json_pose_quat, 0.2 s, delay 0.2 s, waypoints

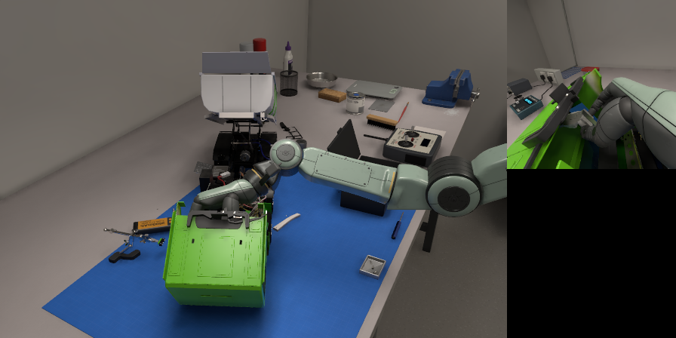R 868 -273 122, 41 59 -70, 88 -47 12, 15, tips 21 32 148, 21 78 150, 8 54 76, -14 52 67. Camera 939 462 720, -21 -84 -49, -97 25 -2
{"arm": {"position": [0.868, -0.273, 0.122], "rotation": [0.151, -0.778, -0.494, -0.358], "gripper": 0.015, "thumb": [0.021, 0.032, 0.148], "index": [0.021, 0.078, 0.150], "middle": [0.008, 0.054, 0.076], "ring": [-0.014, 0.052, 0.067]}}

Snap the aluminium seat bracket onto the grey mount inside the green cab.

{"arm": {"position": [0.867, -0.279, 0.125], "rotation": [0.138, -0.785, -0.499, -0.341], "gripper": 0.000, "thumb": [0.024, 0.061, 0.138], "index": [0.026, 0.051, 0.140], "middle": [0.008, 0.053, 0.077], "ring": [-0.014, 0.051, 0.067]}}
